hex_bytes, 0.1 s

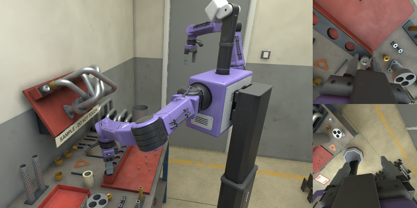R 250 256 1523, 0 100 0, 66 0 75, 94. L -206 630 791, 0 100 0, 33 0 -94, 38. Base. Camera 1523, 1 36 93, 100 -2 0

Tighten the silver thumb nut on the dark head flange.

80080080080080080000080080080080280158398B800800800
